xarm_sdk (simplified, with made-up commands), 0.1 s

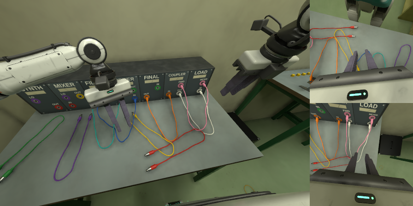R 428 -343 216, 29 0 -96, 0 -100 0, 30. L 384 78 130, -27 -12 -96, -42 91 0, 30. Base. Head -8 45. Camera 150 -11 472, 70 -9 -71, -13 -99 0
right.set_servo_cartesian([428.4, -343.5, 215.8, 179.8, -17.0, 0.2])
right.set_gripper_position(199)
left.set_servo_cartesian([384.0, 78.4, 130.0, 179.8, -16.9, -155.0])
left.set_gripper_position(199)
base.move(0.0, 0.0, 0.0)
head.move(-7.7, 45.1)

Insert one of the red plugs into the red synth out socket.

right.set_servo_cartesian([428.4, -343.4, 215.9, 179.8, -17.0, 0.2])
left.set_servo_cartesian([369.6, 59.6, 128.5, 180.2, -17.1, -169.7])
